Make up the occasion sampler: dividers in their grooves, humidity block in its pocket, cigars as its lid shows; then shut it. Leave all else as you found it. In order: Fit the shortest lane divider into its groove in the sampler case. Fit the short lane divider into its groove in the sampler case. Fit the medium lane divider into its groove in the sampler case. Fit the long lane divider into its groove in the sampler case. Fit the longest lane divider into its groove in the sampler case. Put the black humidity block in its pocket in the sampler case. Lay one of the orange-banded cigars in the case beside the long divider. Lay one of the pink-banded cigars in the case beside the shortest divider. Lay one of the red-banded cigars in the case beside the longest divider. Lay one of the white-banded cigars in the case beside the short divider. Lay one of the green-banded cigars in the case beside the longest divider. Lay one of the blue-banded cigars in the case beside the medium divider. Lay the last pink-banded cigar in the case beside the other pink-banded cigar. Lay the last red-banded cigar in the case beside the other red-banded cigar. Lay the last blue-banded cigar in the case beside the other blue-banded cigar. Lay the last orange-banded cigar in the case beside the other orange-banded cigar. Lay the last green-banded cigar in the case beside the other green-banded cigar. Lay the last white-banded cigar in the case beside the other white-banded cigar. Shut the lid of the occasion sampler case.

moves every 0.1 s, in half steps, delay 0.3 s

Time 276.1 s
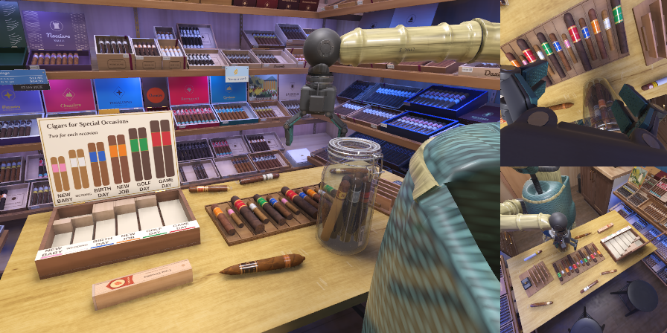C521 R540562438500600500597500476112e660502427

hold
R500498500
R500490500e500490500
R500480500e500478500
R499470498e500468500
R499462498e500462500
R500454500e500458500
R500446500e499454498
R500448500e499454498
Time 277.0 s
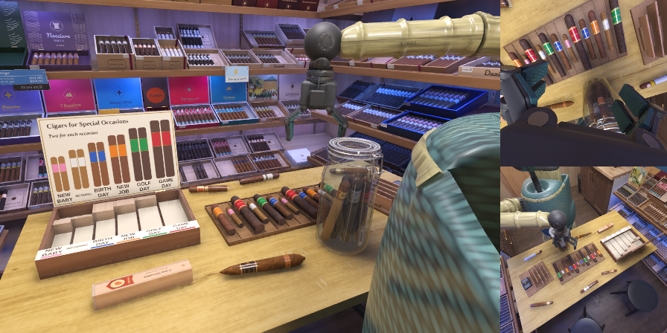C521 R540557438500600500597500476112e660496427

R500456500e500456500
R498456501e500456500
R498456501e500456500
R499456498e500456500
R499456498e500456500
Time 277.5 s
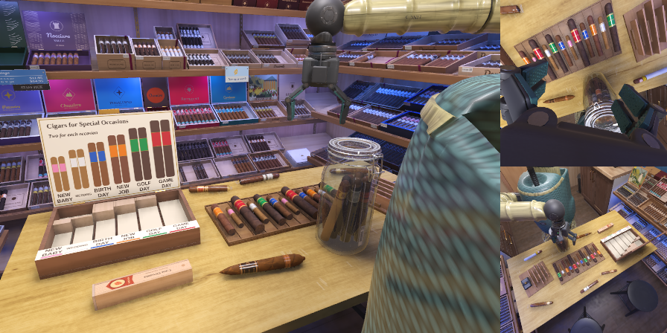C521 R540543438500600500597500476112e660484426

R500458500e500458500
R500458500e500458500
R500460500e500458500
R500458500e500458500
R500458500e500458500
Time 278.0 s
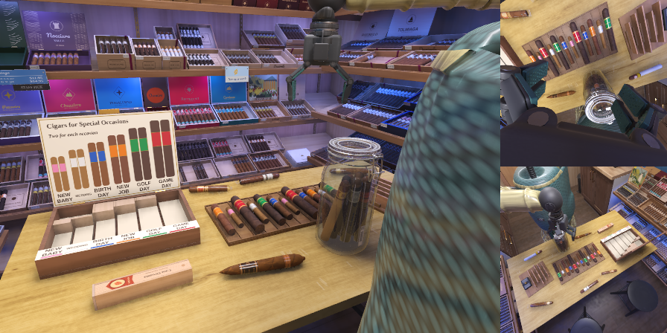C521 R540533438500600500597500476112e660474426

R500456500e500458500
R500458500e500458500
R500460500e500460500
R500462500e500460500
R500460500e500460500
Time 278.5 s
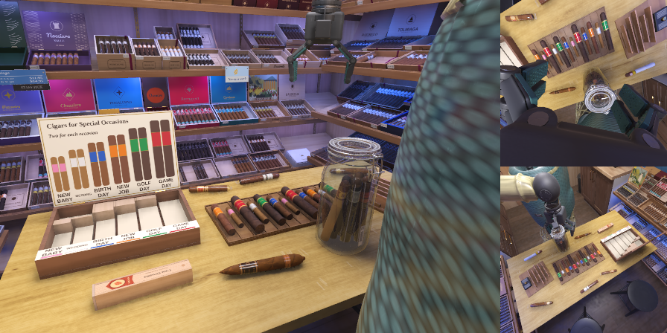C521 R540521438500600500597500476112e660463426

R499460498e500460500
R499462498e500462500
R500462500e500462500
R500464500e501462502
R500470500e500462504
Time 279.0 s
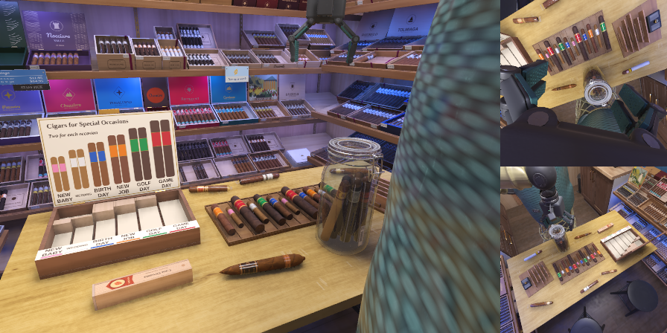C521 R540510438500600500597500476112e660452426

R500480500e499474503
Re500488500
R500498500
hold
hold
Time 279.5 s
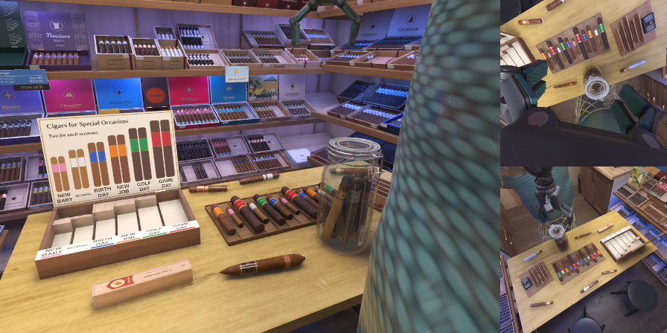C521 R540502438500600500597500476112e660442427

hold
B498500500
B491500500
B478500500
B465500500
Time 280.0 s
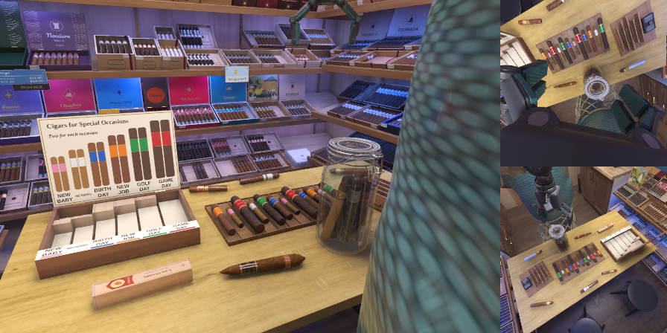C521 R540502438500600500597500476112e660442426

B453500500
B445500500
B440500500
B439500500
B441500500
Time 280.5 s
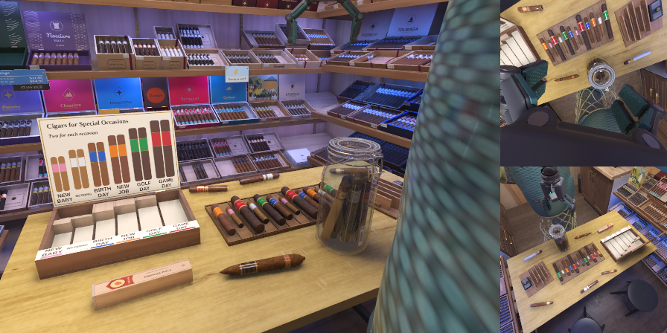C521 R535502419500600500597500476112e655442407

B446500501
B454500501
B466500500
B480500500
hold
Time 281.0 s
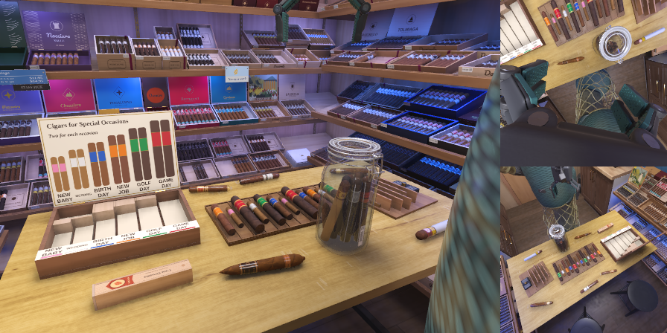C521 R528502391500600500597500476112e649442383

hold
hold
hold
hold
hold
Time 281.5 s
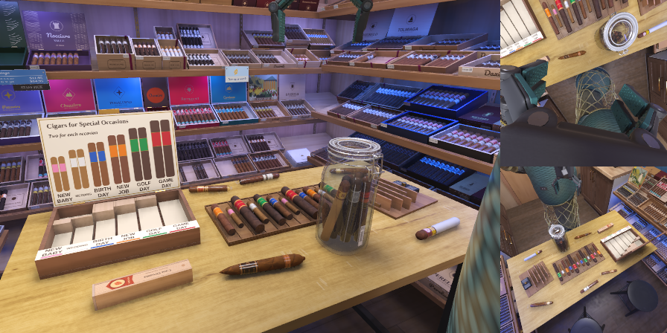C521 R526502385500600500597500476112e646442373

hold
hold
hold
R512510512500496500492
R529520529500492500476
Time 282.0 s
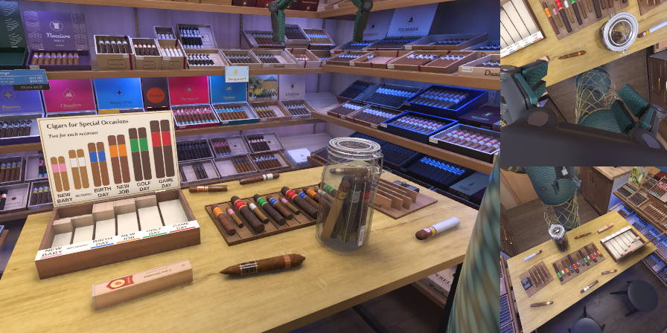C521 R526502385500600500597500476112e646442373

R548532547500490500500
R562542559500486500469
R566546565500484500500
R570550568500484500476
R571550570500482500500
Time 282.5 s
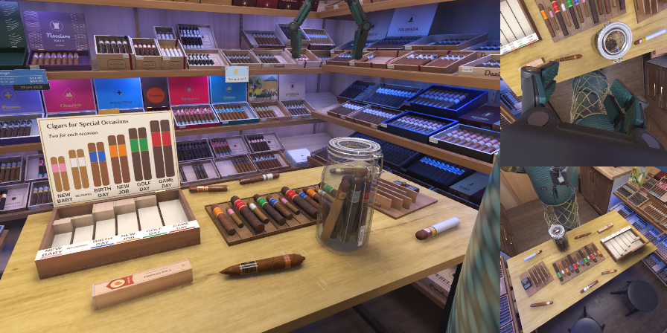C521 R535508394500600500599500484077e654449375

R571550570502482499480
R568550569502482499500
R567552567502484499485
R567556567499484498500
R567558567500482500491
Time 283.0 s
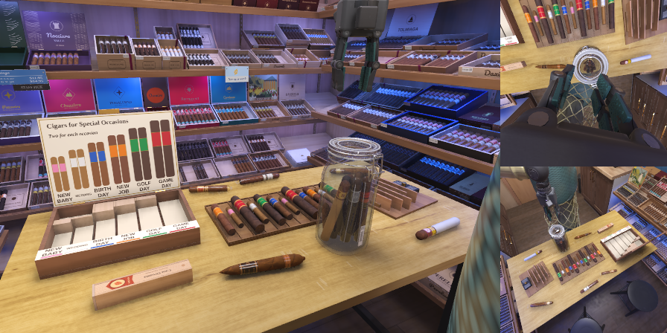C521 R552520412499600500600501498039e666459377

R564560564502482499500
R563562562502482499496
R562564559502482499500
R562568561502484499500
R560570560502484499500
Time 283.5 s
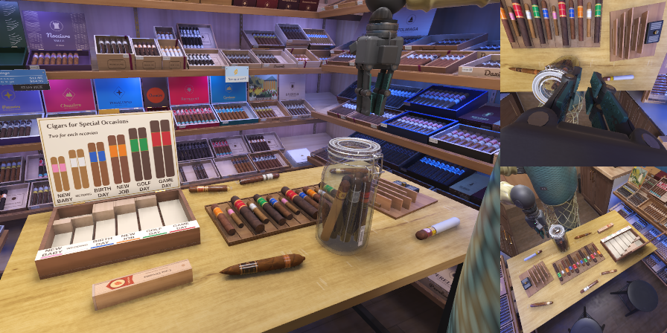C521 R570536430500600500599501515017e677472377

R557572558500482500500
R557574558502482499500
R556574557502484499500
R556574557502484499500
R556574557502482499500e506554504
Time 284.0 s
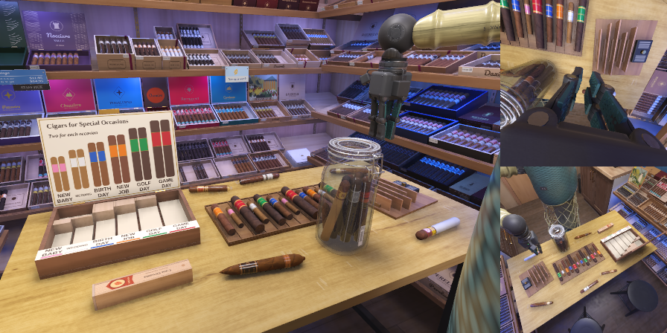C521 R586555446499600499595501531016e684485377

R556574557502482499500
R556574555500482500500
R552572552502484499500
R543572545502486499500
R526562530
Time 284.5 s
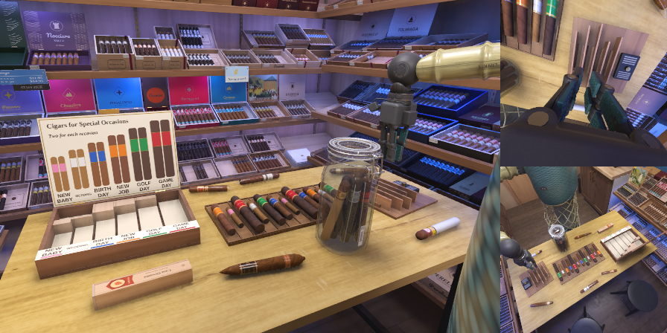C521 R601575462500600499589501546016e686498378

R512548514502496499500
R502524506
hold
hold
hold
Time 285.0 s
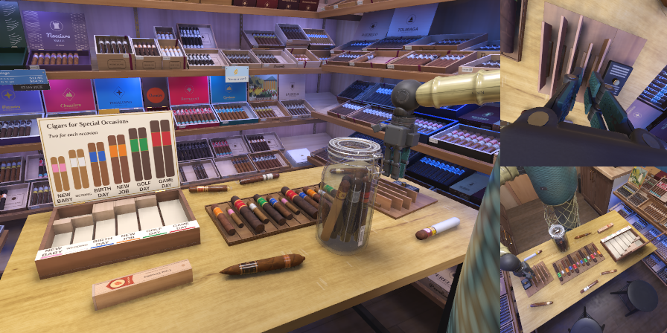C521 R610592471500600500584500554016e684509379

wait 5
R496512500
R491526499
R491538499
R496540502
R498536501
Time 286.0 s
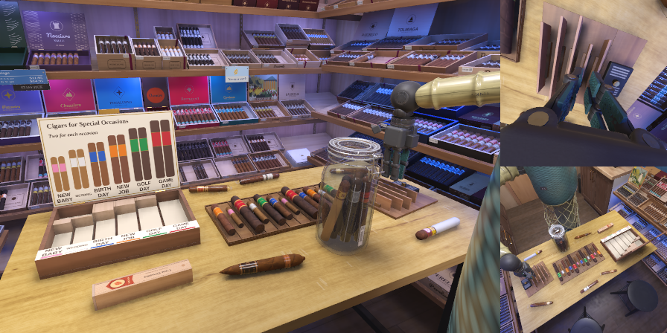C521 R609593471500600500584500553016e683509379

R497530499
R497518499
hold
hold
R500498500500500500485
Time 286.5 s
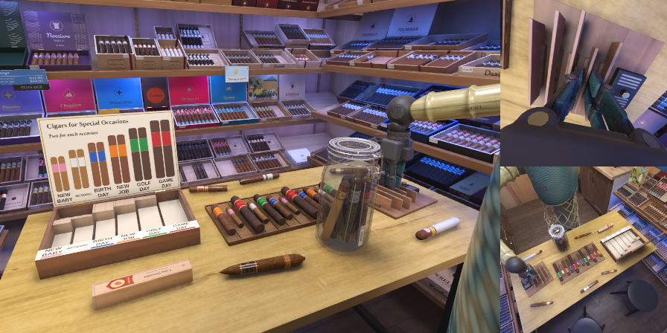C521 R608603471500600500585500553016e681515380

hold
hold
hold
R499496498
R499482498
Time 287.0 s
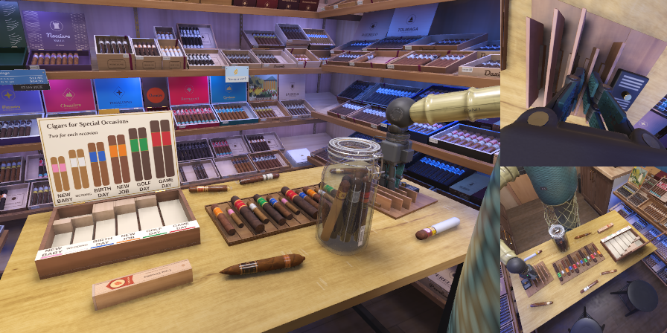C521 R608603471500600500585500553005e681515380

R500462500
R500440500
R498426496500502500500
R498420490500512500500
R496424480498522501500e518462490
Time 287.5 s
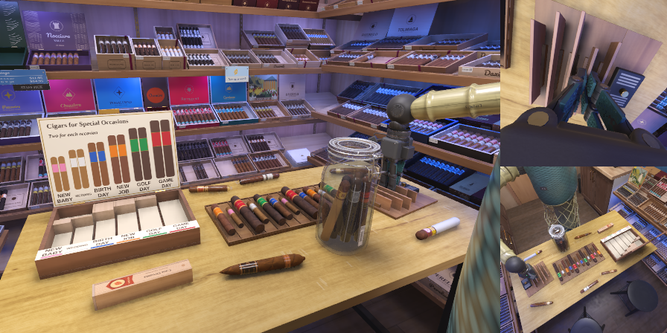C521 R608599471500600500585500553005e682512380

R494438474498526501500e518472490
R493456473498528501500
R495470478500524500500
R498482484500516500500
R499492492500508500500
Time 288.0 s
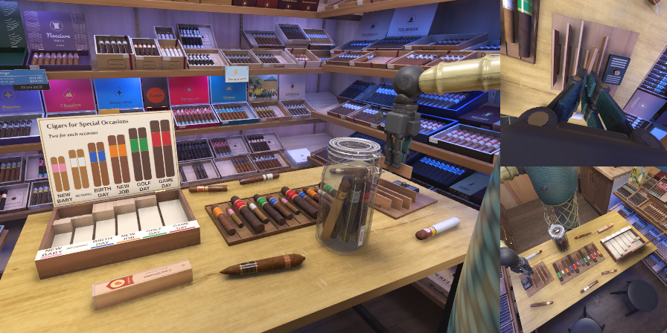C521 R608580467500600500591500542005e686502378

hold
hold
hold
B500500505
B500500514
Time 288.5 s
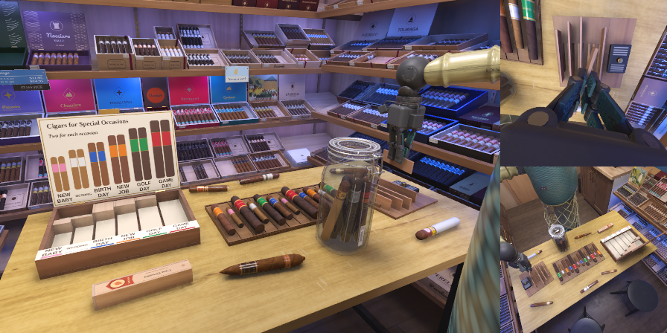C521 R607576464500600500596500529005e689499377

R497500499 B500500524
R494500500 B500500534
B500500543
B500500551
R498500501 B500500559
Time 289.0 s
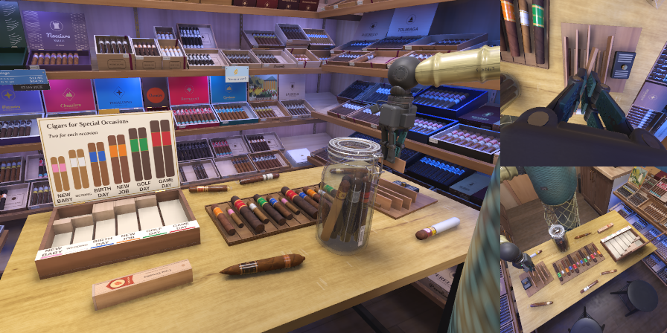C521 R597576465500600500594500534005e680499384

B500500566
R496500500 B500500571
B500500575
B500500579
R499498498 B500500581
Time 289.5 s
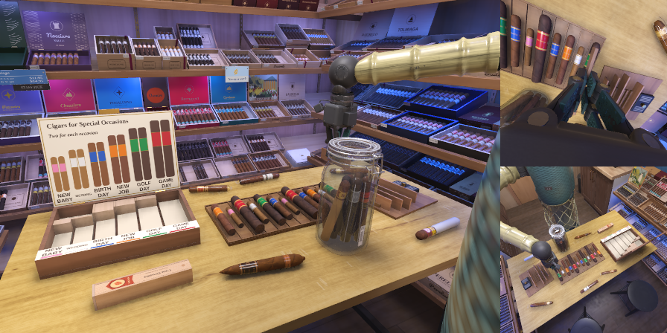C521 R557576467500600500586500551005e657499402

B500500581
B500500581
B500500579
B500500576
B500500571
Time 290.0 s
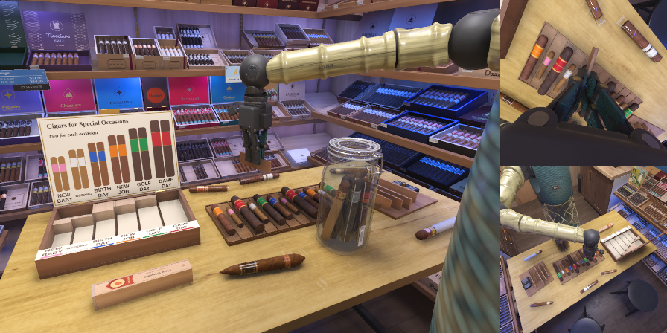C521 R497576454500600500567500574005e611499421

B500500566
B500500559
R503500501 B500500552
B500500543
R503498501 B500500534
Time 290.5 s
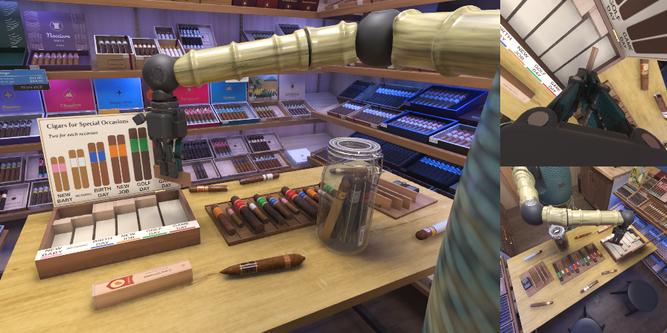C521 R446576427500600500544500590005e565499427

B500500524
R503498501 B500500515
R503500503
hold
hold
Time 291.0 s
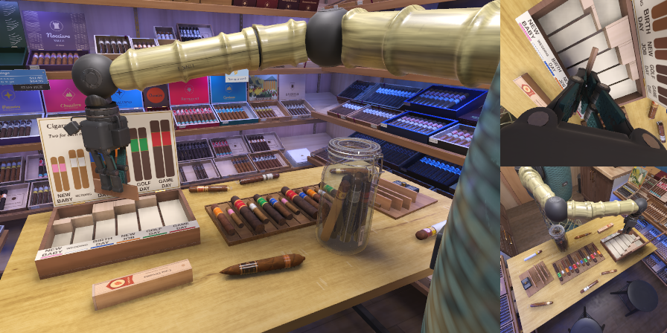C521 R421576406500600500530500595005e539499424

hold
hold
R495502498500506500500
R488504496501514502500
R478508494503520501500
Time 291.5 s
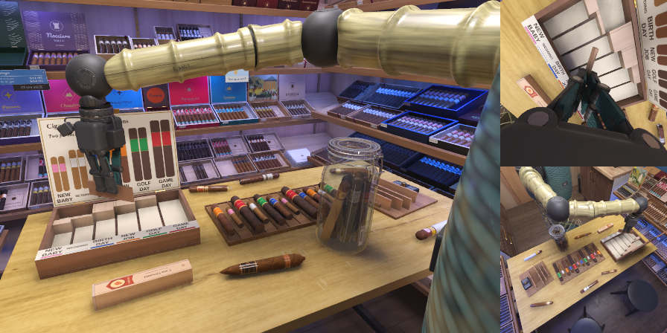C521 R421576406500600500529500596005e539499424

R473510492503526501500
R468512492503532503500
R466514492502534504500
R468514492502534504500
R468514490503532503500
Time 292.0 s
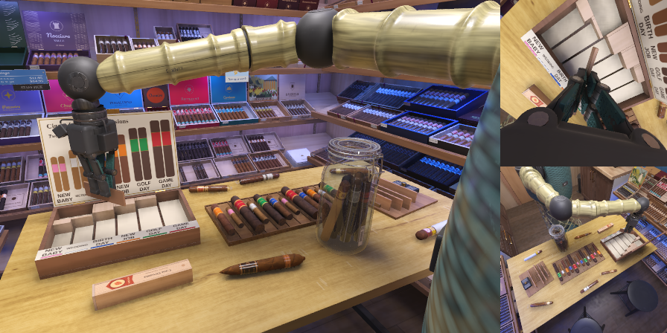C521 R417577405499600501543499590005e535500422

R466512491503532503500
R466512491503534503500
R466512492503534503500
R468514492503534503500
R468518492502534504500
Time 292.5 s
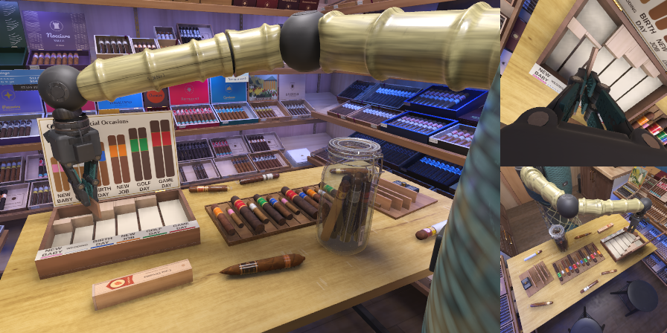C521 R407581402497600504571499570005e525502416

R470522491502532504500
R478528494503526503500
R485532495503518501500
R493522499
R497506499501502502500
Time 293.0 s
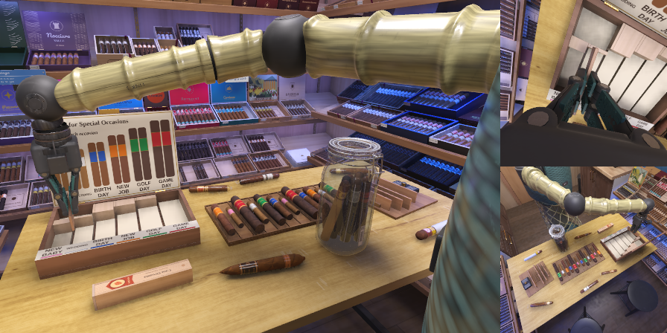C521 R399587400497600507589500545005e517505410

R500498500
hold
hold
R502504499
R504506498
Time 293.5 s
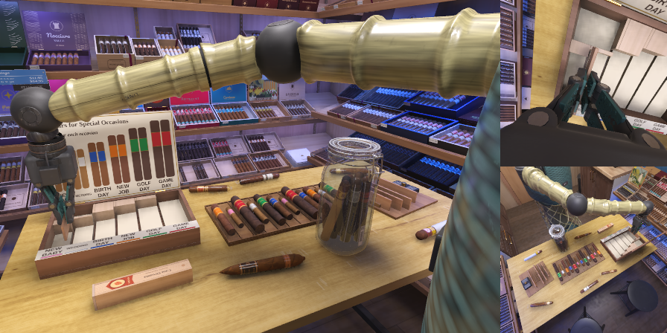C521 R397590400496600508592500540005e516506410

R504508498498500501500
R501508497
R501508497
R501506497
R500506496
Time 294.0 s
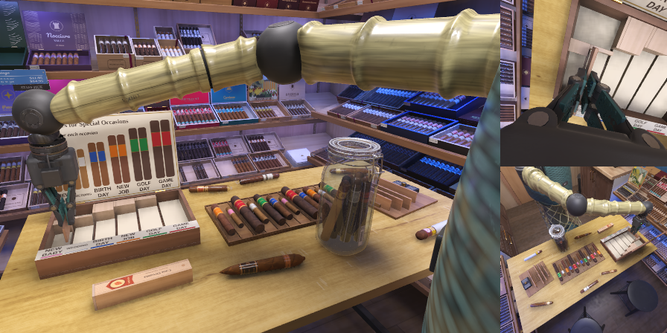C521 R398592400496600507592501540005e516507410

R500506496
R501506497499500498500
R501506497
R501506497497500499500
R500508500495500498500
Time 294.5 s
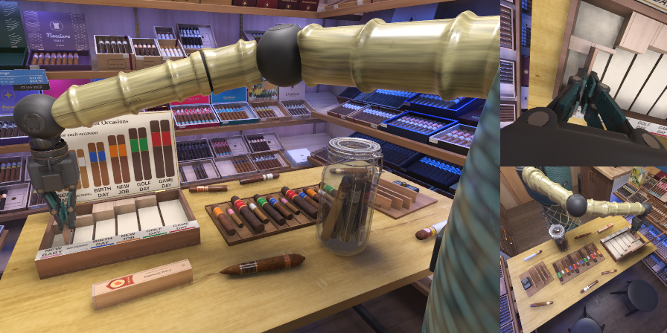C521 R398594399496600507592501540005e516508410

R500512500492500497500
R497512499492500497500
R497510499495500498500
R497510499497500499500
R497512499497500499500
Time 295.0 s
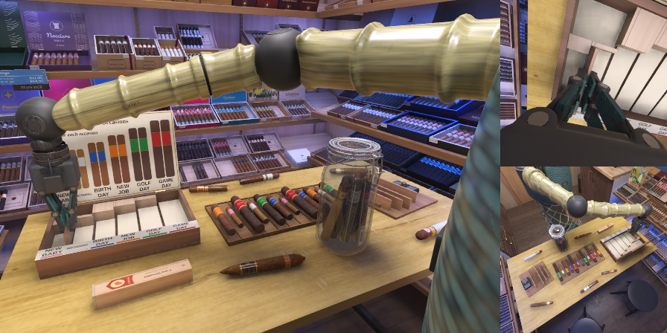C521 R398596399499600502592500540005e515511409

R497512499495500498500
R500512500
R500510500
R500510500
R500510500
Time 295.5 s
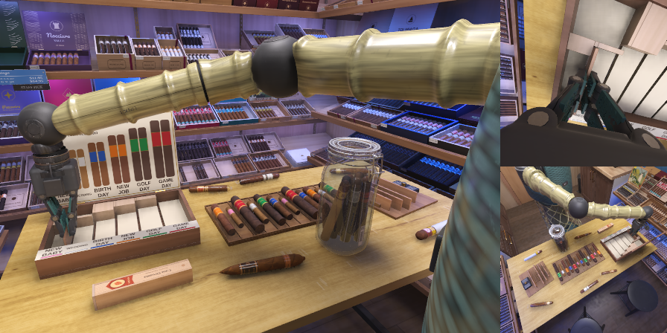C521 R397599399500600499592500540005e514514408

R500508500
R503504501
hold
R503500501
R503502501
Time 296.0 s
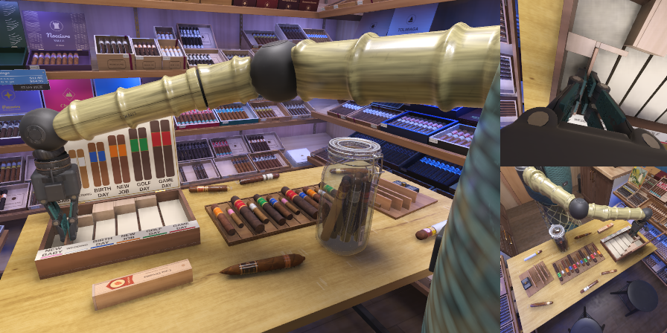C521 R397602399500600498592500540005e514515407

R502506499502500499500
R502508499
R500510500502500499500
R500508500
hold
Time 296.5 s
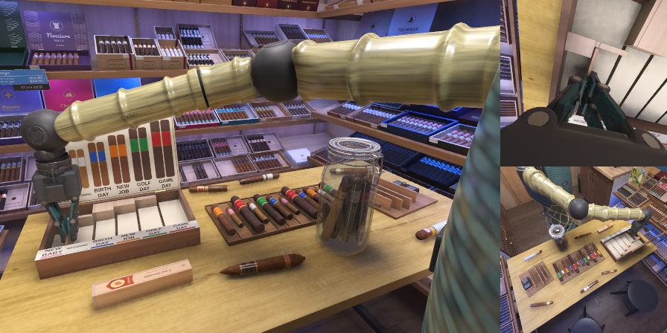C521 R397602399500600499592501540005e514516408

hold
R502502499500500500510
R502502499500500500508
hold
hold
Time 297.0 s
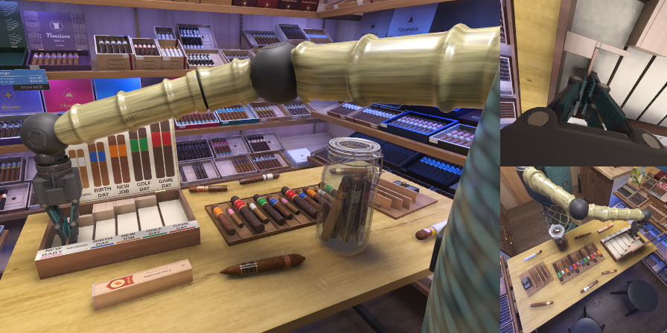C521 R397603399500600499592500540005e514516407

R497494499
R497476499
R504456500
R522440510
R544442523
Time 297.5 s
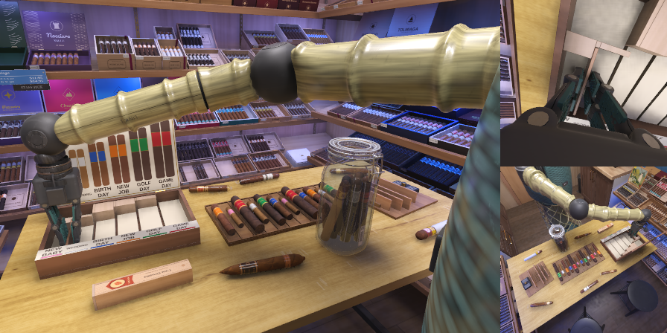C521 R397602399500600499592500540014e514515407

R571466535500498500500
R589488543e588486559
R598500548500498500500e595496560
R598500548499498498500
R598498548499498498500
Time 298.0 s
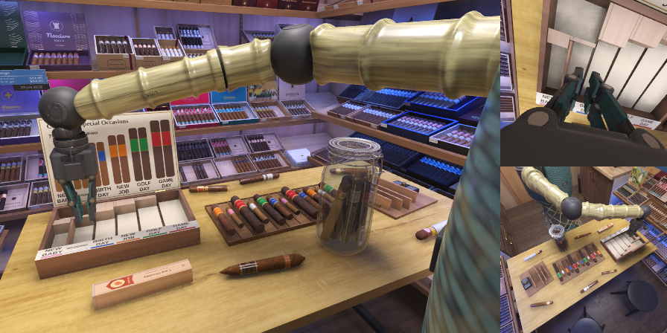C521 R411591406499600500591501541014e529507419

R601498549499498498500
R601500549499498498500
R598500548499496498500
R597500546
R598500548e597498524
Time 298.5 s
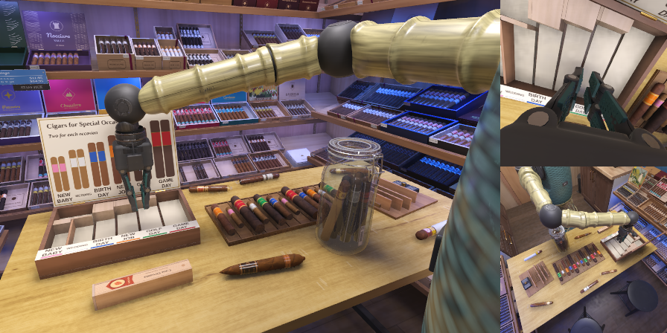C521 R435591418500600500591500542014e549505429

R598500548499498498500e602500520
R598500548e596500516
R598498543499498498500
R598498541500498500500
R601502538500496500500
